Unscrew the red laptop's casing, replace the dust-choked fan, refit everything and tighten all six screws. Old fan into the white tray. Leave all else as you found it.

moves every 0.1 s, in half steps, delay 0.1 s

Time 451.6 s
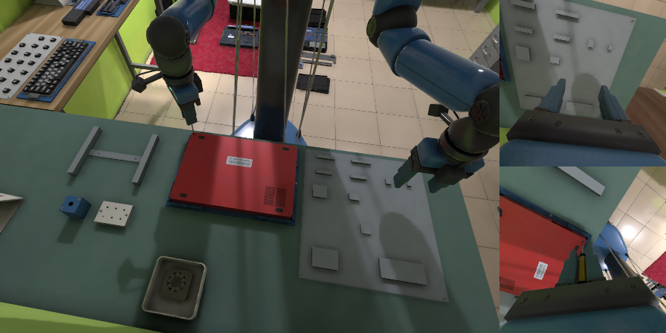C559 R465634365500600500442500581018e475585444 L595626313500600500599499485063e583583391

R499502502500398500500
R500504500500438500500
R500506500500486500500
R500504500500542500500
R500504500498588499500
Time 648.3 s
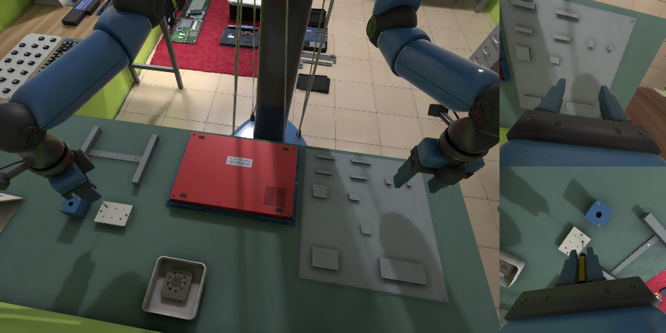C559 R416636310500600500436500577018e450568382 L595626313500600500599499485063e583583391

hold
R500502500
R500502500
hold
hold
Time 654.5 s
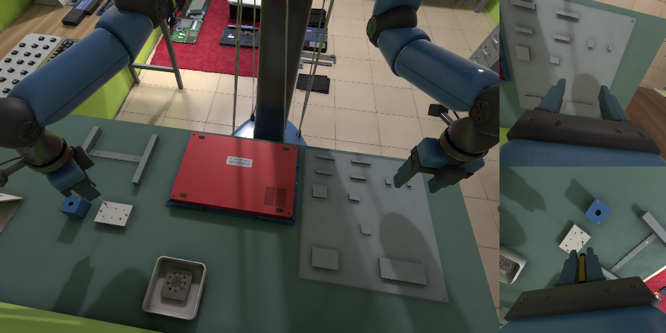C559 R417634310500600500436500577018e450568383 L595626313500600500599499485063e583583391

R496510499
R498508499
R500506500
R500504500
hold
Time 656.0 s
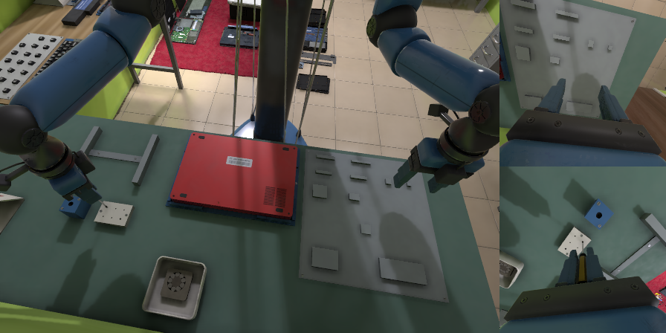C559 R416637310500600500436500577018e450567382 L595626313500600500599499485063e583583391

R500502500
hold
hold
R500500500
R500498500
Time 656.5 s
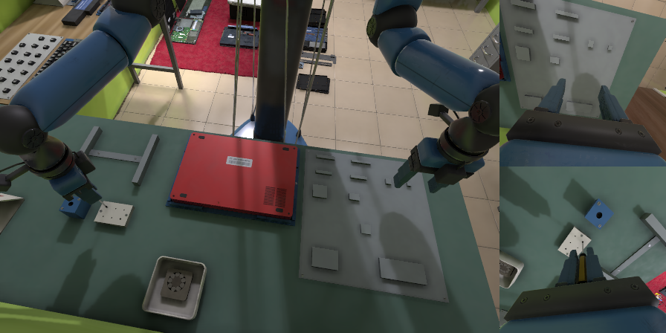C559 R416637310500600500436500577018e450567382 L595626313500600500599500485063e583583391

R500494500
R500490500
R503484503
R506482507
hold
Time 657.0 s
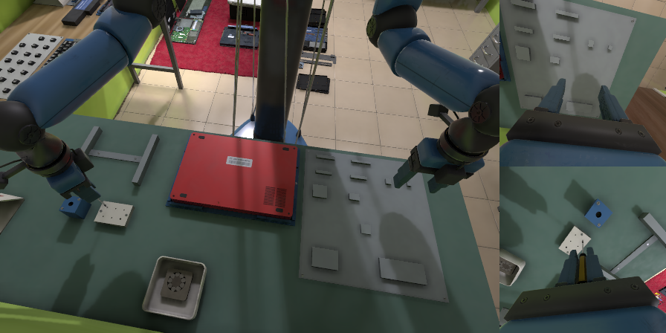C559 R416634310500600499436500577018e450568382 L595626313500600500599499485063e583583391

R502498501
hold
hold
R500498500
hold
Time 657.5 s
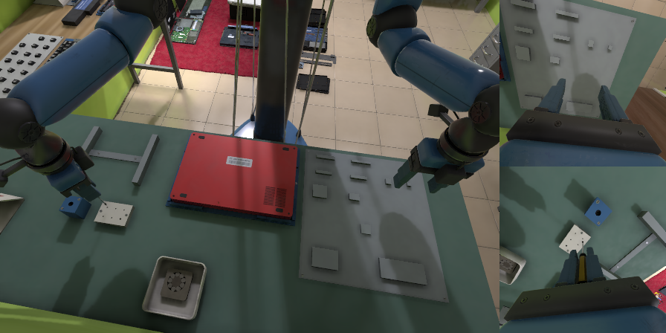C559 R417634310500600500436500577018e451568383 L595626313500600500599499485063e583583391

hold
hold
R498504499
R496510499
R496510499
R498508499
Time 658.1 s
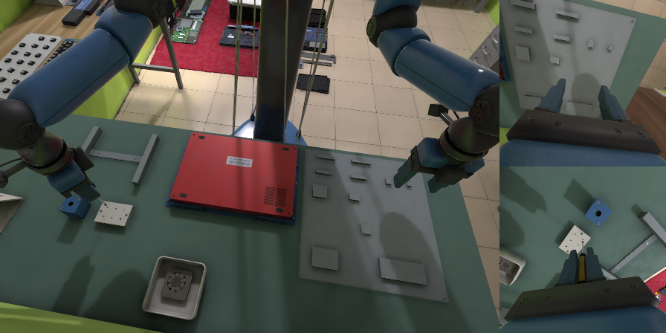C559 R416635310500600500436500577018e450568382 L595626313500600500599499485063e583583391

R500506500
R500504500
R502504501
hold
R500502500
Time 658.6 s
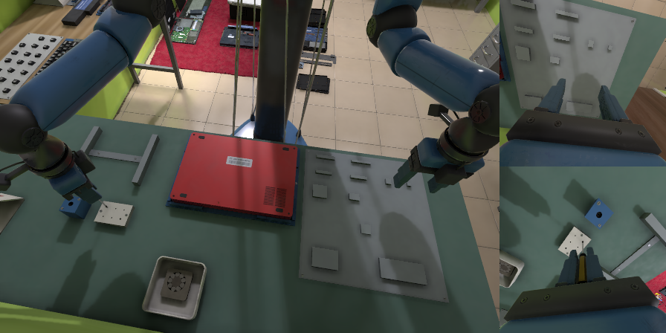C559 R416636310500600500436500577018e450568382 L595626313500600500599499485063e583583391

R500502500
R499502502
hold
hold
hold
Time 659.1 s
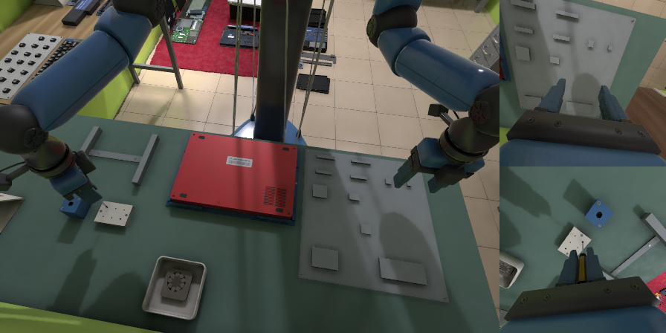C559 R416637310500600499436500577018e450568382 L595626313500600500599500485063e583583391

R500498500
R503496499
hold
R500496500
hold
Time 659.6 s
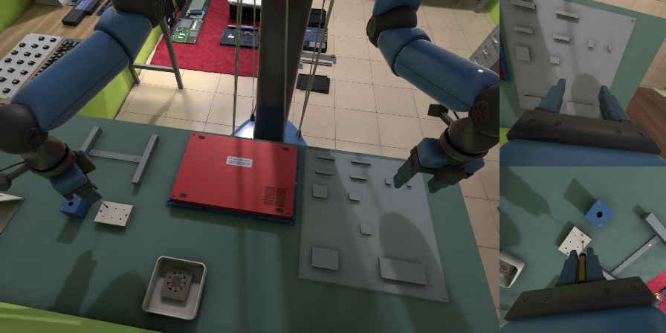C559 R416636310500600500436500577018e450568382 L595626313500600500599499485063e583583391

R500498500
R500502500
hold
R500502500
R500502500
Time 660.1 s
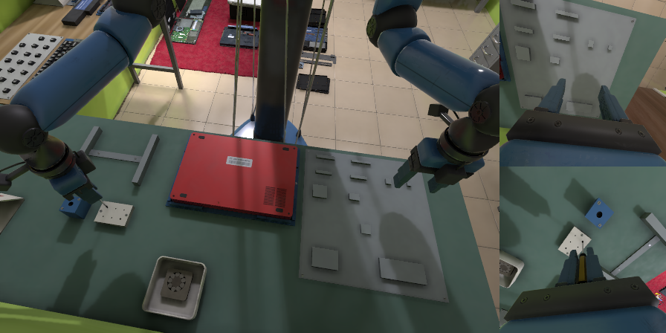C559 R416637310500600500436500577018e450568382 L595626313500600500599499485063e583583391

R502502501
hold
hold
hold
R499500502
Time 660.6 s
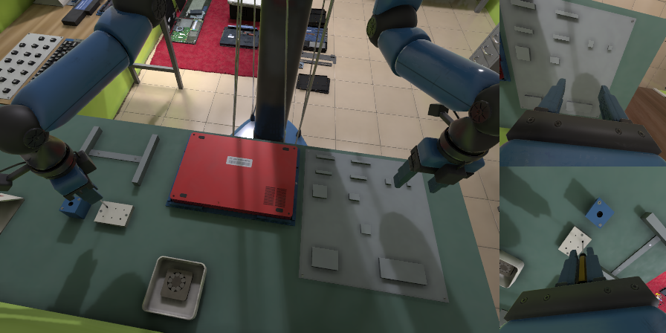C559 R417637310500600499436500577018e450568382 L595626313500600500599500485063e583583391

R499496502
hold
R500496500
hold
hold
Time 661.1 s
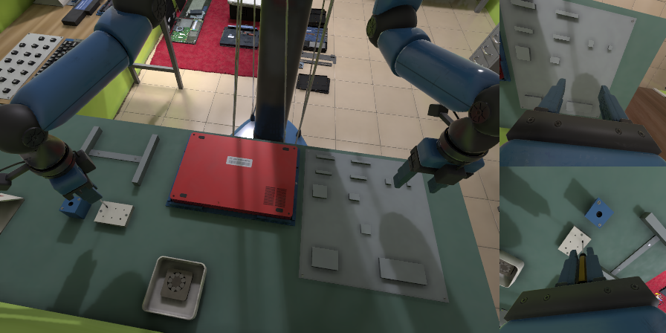C559 R416636310500600500436500577018e450568382 L595626313500600500599499485063e583583391

R500502500
hold
R500502500
R500502500
R500502500
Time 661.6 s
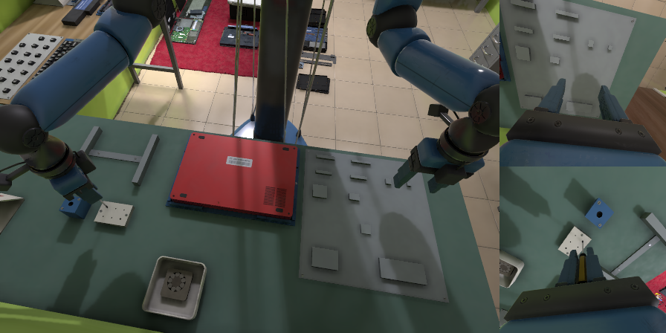C559 R416637310500600500436500577018e450568382 L595626313500600500599499485063e583583391

hold
hold
R500498500
R500496500
hold
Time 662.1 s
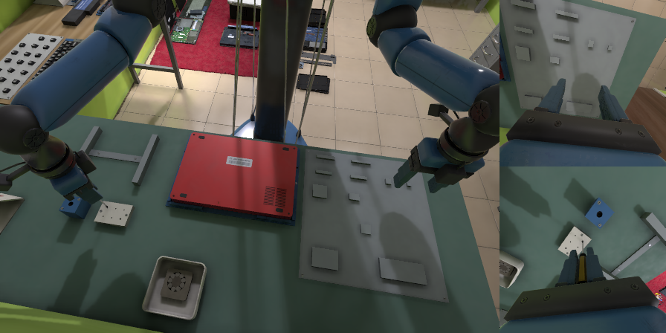C559 R416637310500600500436500577018e450568382 L595626313500600500599499485063e583583391

R499496502
hold
hold
R500502500
R500504500
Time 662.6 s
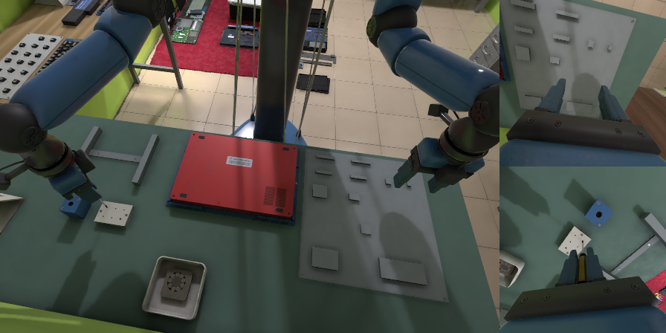C559 R416636310500600500436500577018e450568382 L595626313500600500599499485063e583583391

R500504500
hold
hold
hold
R500496500
